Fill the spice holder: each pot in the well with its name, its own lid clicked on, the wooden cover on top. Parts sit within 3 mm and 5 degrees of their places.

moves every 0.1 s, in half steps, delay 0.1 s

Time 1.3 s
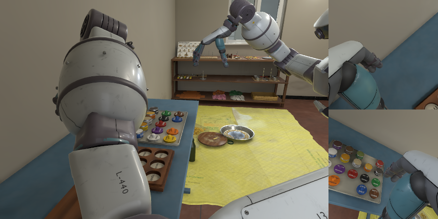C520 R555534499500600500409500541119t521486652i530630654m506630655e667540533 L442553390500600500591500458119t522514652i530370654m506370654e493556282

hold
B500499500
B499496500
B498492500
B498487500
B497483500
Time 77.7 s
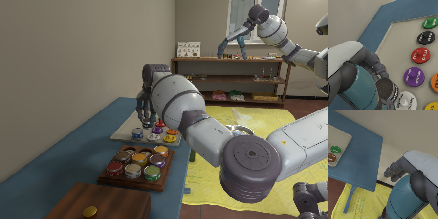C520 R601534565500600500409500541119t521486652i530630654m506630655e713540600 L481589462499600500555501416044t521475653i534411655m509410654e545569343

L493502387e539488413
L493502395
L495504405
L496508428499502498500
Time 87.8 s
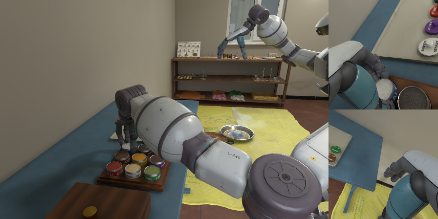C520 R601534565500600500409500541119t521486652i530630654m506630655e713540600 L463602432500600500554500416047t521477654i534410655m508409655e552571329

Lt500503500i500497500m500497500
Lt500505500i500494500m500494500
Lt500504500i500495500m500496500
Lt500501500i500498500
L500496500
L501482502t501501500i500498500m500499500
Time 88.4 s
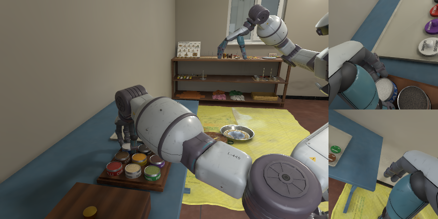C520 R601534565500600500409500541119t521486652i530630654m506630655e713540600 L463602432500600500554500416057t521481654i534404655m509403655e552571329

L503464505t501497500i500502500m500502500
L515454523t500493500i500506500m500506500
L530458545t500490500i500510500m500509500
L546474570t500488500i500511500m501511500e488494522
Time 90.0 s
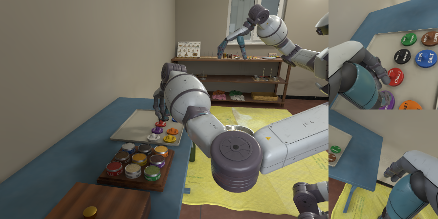C520 R601534565500600500409500541119t521486652i530630654m506630655e713540600 L500592488500600500554500416016t522460653i534423654m509423654e541573359

L560504592e493508576
L556512585e496510574
L548516574e499512565
L534522552e501512542
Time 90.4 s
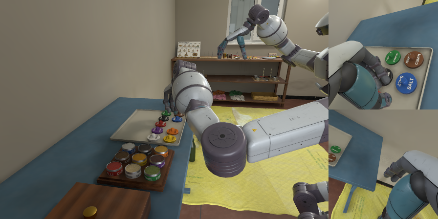C520 R601534565500600500409500541119t521486652i530630654m506630655e713540600 L512593506500600500554500416019t522462653i534422654m509422654e539574375

L521524529
L509518511
hold
hold
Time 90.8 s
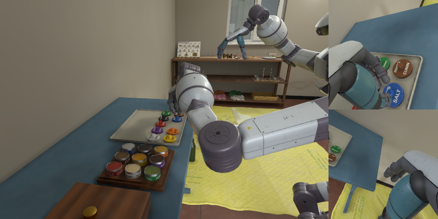C520 R601534565500600500409500541119t521486652i530630654m506630655e712540600 L517598514500600500554500416019t522462653i534422654m509422654e539576381

L500500500
hold
L500500500500498500500
L500508500
L500520500
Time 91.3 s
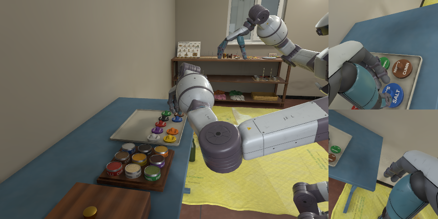C520 R601534565500600500409500541119t521486652i530630654m506630655e713540600 L517598514500600500554500416019t522462653i534422654m509422654e539577381

L498532501
L498534501
L500526500
hold
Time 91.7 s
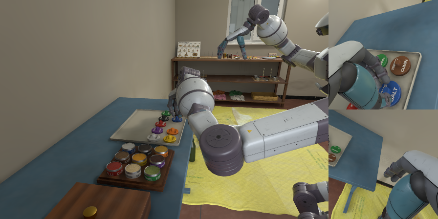C520 R601534565500600500409500541119t521486652i530630654m506630655e713540600 L517603514500600500555500416019t522462653i534422654m509422654e540579381

L500504500
hold
Lt500497500i500502500m500503500
Lt500496500i500504500m500504500
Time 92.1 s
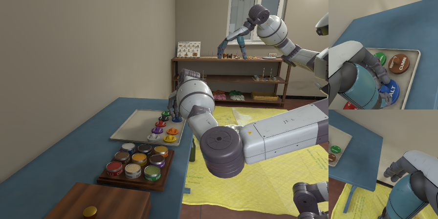C520 R601534565500600500409500541119t521486652i530630654m506630655e713540600 L517605514500600500555500416019t522462653i534422654m509422654e540580381

Lt500496500m500504500
Lt500496500i500504500m500505500
Lt500496500i500504500m500505500
Li500504500m500505500
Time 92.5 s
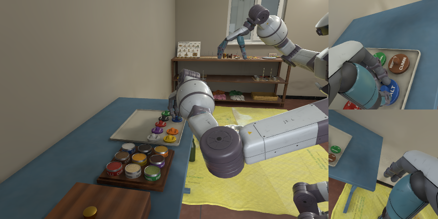C520 R601534565500600500409500541119t521486652i530630654m506630655e713540600 L517605514500600500555500416012t522458653i534425654m509426654e540580381

Lt500501500i500504500m500499500
Lt500499500i500501500m500501500
Lt500494498i499501499m499503498
Lt501489497i499503499m499506498
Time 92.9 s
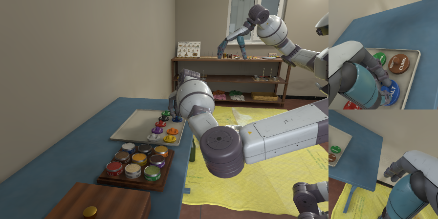C520 R601534565500600500409500541119t521486652i530630654m506630655e713540600 L517605514500600500555500416009t522458654i534429655m509428655e540580381

Lt501489497
hold
Li499505498
hold
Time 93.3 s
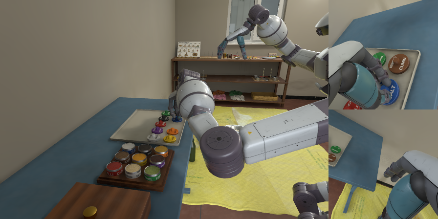C520 R601534565500600500409500541119t521486652i530630654m506630655e713540600 L517605514500600500555500416005t522455653i534429655m509430654e540580381

hold
L500480500
L498460497
L489434483
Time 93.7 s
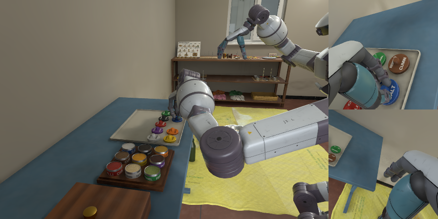C520 R601534565500600500409500541119t521486652i530630654m506630655e713540600 L517604514500600500555500416005t522455653i534429654m509430654e540580381

L477426465t500491497e489458476
L459432441e491460453
L449454421e496472436
L440476408e503486424
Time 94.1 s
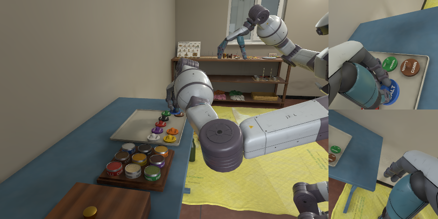C520 R601534565500600500409500541119t521486652i530630654m506630655e713540600 L512590508499600500555500416005t522455653i534429654m509430654e538573377

L436486406e508490421
L436496406e512494423
L436498406e513494425
L438500405e515494428
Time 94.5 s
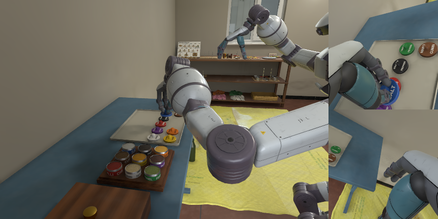C520 R601534565500600500409500541119t521486652i530630654m506630655e713540600 L500587488500600500555500416005t522455653i534429654m509430654e540570361

L438500405e516490430
L437500407t500490497
L436500406t500492497
L438500405t500490497
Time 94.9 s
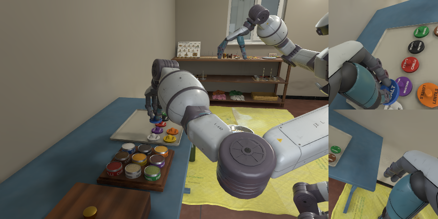C520 R601534565500600500409500541119t521486652i530630654m506630655e713540600 L489586472500600500555500416005t522455653i534429654m509430654e543569347

L436500406t500489497i499506498m500505498
L437502407t500487496m500506497
L437502407e517488456
L442504411i499507498e516486459
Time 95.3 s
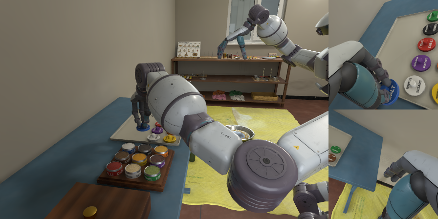C520 R601534565500600500409500541119t521486652i530630654m506630655e713540600 L475587450500600500555500416004t521455653i534429654m509430654e547568337

L449504421
L462508441
L474510460
L487508480
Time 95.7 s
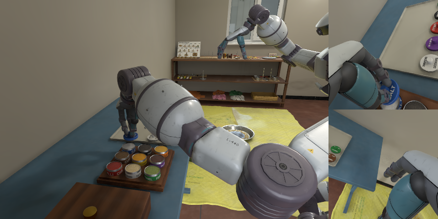C520 R601534565500600500409500541119t521486652i530630654m506630655e713540600 L465588434500600500555500416004t521455653i534430654m509430654e549566330

Lt500492498i499504499m500504499
hold
hold
hold
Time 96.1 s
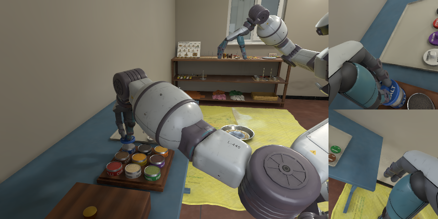C520 R601534565500600500409500541119t521486652i530630654m506630655e713540600 L463589431500600500555500416005t521455653i534430655m509430655e550566329

hold
L501520502
L501538502
L500546500t501490497i498505498m500505498
L499538498
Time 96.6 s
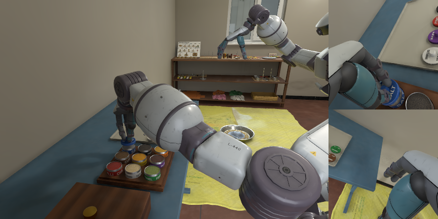C520 R601534565500600500409500541119t521486652i530630654m506630655e713540600 L463592431500600500555500416005t521455653i534430655m509430655e550568329

L500532500
L502532499t501491497i499504498
L500542500t501490497i499505498
L498548501t501488496m499506497
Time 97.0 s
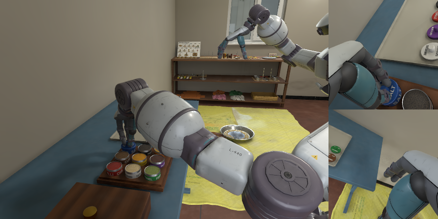C520 R602534565500600500409500541119t521486652i530630654m506630655e713540600 L463596431499600500555501416004t521455653i533430654m509430654e551570329

L498550501t501487496
L498546501
L497526499
L497506499e501494494
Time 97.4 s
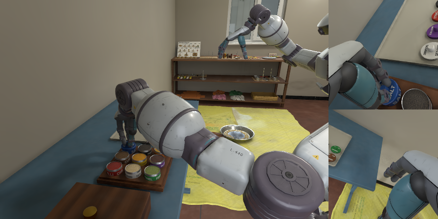C520 R602534565500600500409500541119t521486652i530630654m506630655e713540600 L463596431499600500555501416004t521455653i533430654m509430654e551570329

L498494501e499490496
L500486500
L500486500
L500490500501500502500t501491498i499504499m500504499
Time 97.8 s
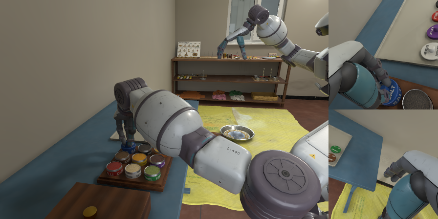C520 R601534565500600500409500541119t521486652i530630654m506630655e712540600 L463596431500600500555499416004t521454653i533429654m509430654e551569329

L500498500
Lm500505498
hold
hold
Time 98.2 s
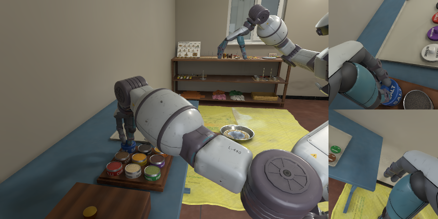C520 R601534565500600500409500541119t521486652i530630654m506630655e713540600 L463595431500600500555500416005t522454653i534429655m509430655e551568329

hold
L500506500
L500514500t500493498i499503499m500504498
Lt500498499i500501499m500501499
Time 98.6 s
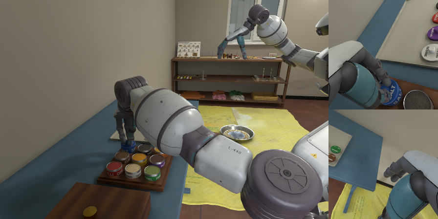C520 R601534565500600500409500541119t521486652i530630654m506630655e713540600 L463595431500600500555500416005t522454653i533429655m509430655e551569329

Lt500501500i500499500m500499500
hold
Lt500501500i500499500m500499500
L500502500t500501500i500499500m500499500
Lt500503500i500497500m500496500
Lt500505500i500495500m500495500
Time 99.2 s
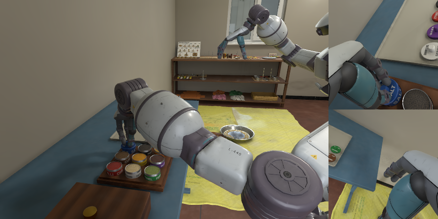C520 R601534565500600500409500541119t521486652i530630654m506630655e713540600 L463596431500600500555500416008t522456653i534427655m509428655e551569328

Lm500495500
Lt500504500i500499500m500498500
L500498500t500505500i500499500m500498500
L501484502t500505500
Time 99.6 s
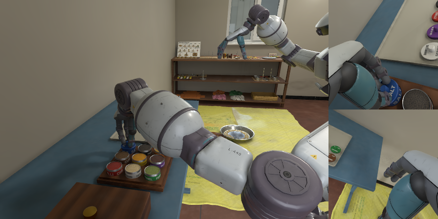C520 R601534565500600500409500541119t521486652i530630654m506630655e713540600 L463596431500600500555500416016t521460653i534423655m509423655e551569329

L505466508t500503500
L519460533t500499500
L534468559
L549484585e482498535
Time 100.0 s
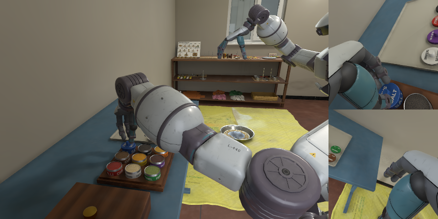C520 R601534565500600500409500541119t521486652i530630654m506630655e712540600 L464591433500600500555500416021t521464653i534422655m509422655e550568330

L555494595e481502541
L559498602e481506548
L559500602e482510553
L561500604e481508558
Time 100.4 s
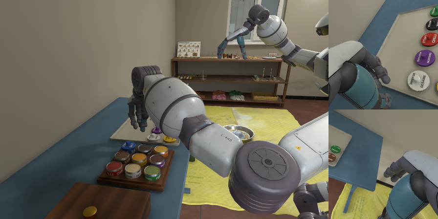C520 R601534565500600500409500541119t521486652i530630654m506630655e713540600 L473589450500600500555500416020t521462653i534422655m509422655e546568338

L559502602e479508564
L559502602e481508565
L559500602
L561498604
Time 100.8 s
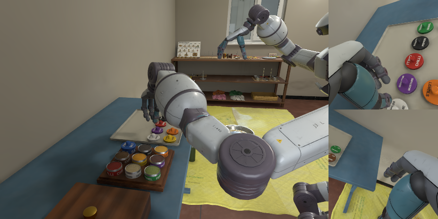C520 R601534565500600500409500541119t521486652i530630654m506630655e713540600 L487589473500600500555500416019t521462653i534422655m509422655e542570350

L559500602
L559500602e488502580
L559500602e489500581
L559498602e493502584
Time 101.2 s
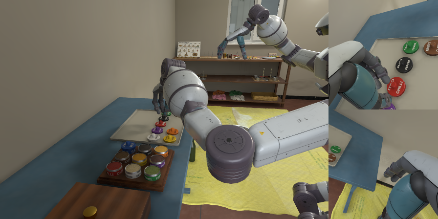C520 R601534565500600500409500541119t521486652i530630654m506630655e713540600 L499589494500600500555500416019t521462653i534422655m509422655e539571366

L561502601e496504589
L559504602e499500589
L558508600e503502589
L555520591e506508579
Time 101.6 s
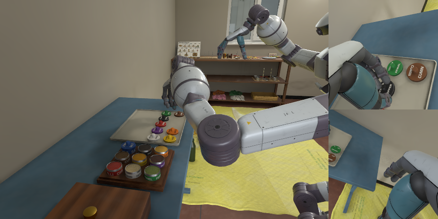C520 R601534565500600500409500541119t521486652i530630654m506630655e713540600 L511589515500600500555500416019t521462653i534422655m509422655e538571384

L547530579
L531540551
L516536528
L503524508
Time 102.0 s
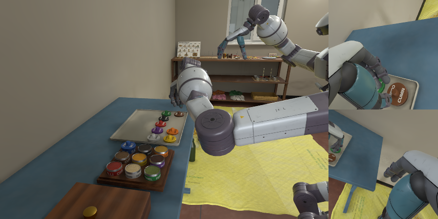C520 R601534565500600500409500541119t521486652i530630654m506630655e713540600 L520595531500600499555500416019t521462653i534422655m509422655e539574399

hold
hold
hold
L502514499
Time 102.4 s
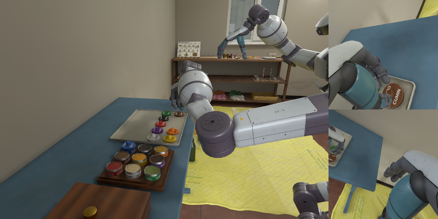C520 R601534565500600500409500541119t521486652i530630654m506630655e713540600 L521598532500600500555500416019t521462653i534422655m509422655e540576399

L502528499
L502536499
L500532500
L500520500
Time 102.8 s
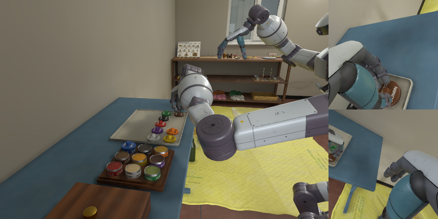C520 R601534565500600500409500541119t521486652i530630654m506630655e713540600 L521603532500600500555500416019t521462653i534422655m509422655e540578399

hold
hold
L500500500t500497500i500503500m500504500
Lt500496500i500505500m500505500
Lt500496500i500505500m500505500
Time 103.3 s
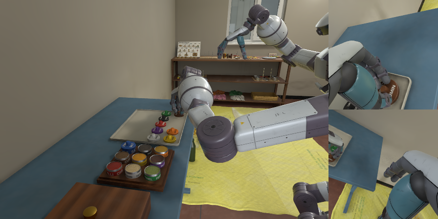C520 R601534565500600500409500541119t521486652i530630654m506630655e713540600 L521604532500600500555500416019t521462653i534422655m509422655e541579398

Lt500496500i500505500m500505500
Lt500496500i500505500m500505500
Li500505500m500505500
Lt500501500i500506500m500500499
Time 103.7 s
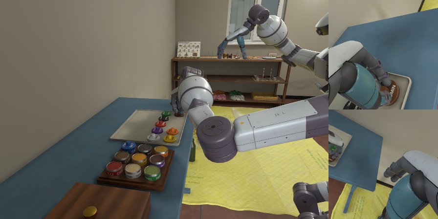C520 R601534565500600500409500541119t521486652i530630654m506630655e713540600 L521605532500600500555500416008t522457653i534429655m509429655e541580398

Lt500498500i500501500m500502499
Lt500492498i499502499m500504498
Lt501487496i499503498m500506498
Lt501489497
